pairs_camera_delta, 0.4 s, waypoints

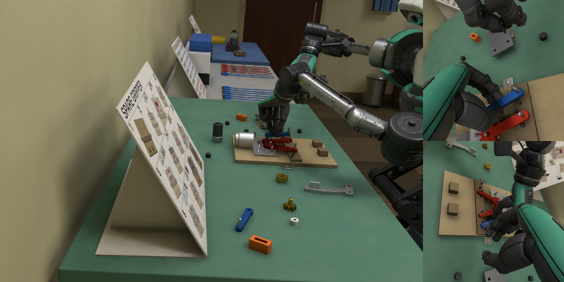R 285 -135 1323, -6 93 36, -50 29 -82, 22, tips 15 29 124, 24 65 125, 6 65 125, -10 41 66, -22 39 60. L 194 -30 1277, -3 94 33, 33 32 -89, 9, tips 15 -33 124, 23 -58 125, 7 -57 125, -10 -43 56, -22 -42 51. Base. Camera 446, 5 -94 -35

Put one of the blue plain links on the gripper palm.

R: position x=+0 y=+0 z=+0 grip=+1 thumb thumb_x=+0 thumb_y=+0 thumb_z=+0 middle middle_x=+0 middle_y=+0 middle_z=+0 ring ring_x=+0 ring_y=+0 ring_z=+0 little little_x=+0 little_y=+0 little_z=+0 | L: position x=-1 y=+8 z=+3 grip=-9 thumb thumb_x=+0 thumb_y=-11 thumb_z=-3 index index_x=-1 index_y=+5 index_z=-2 middle middle_x=-1 middle_y=+6 middle_z=-3 ring ring_x=+0 ring_y=+1 ring_z=+0 little little_x=+0 little_y=+0 little_z=+0 | base forward=+0 left=+0 turn_left=+0.0
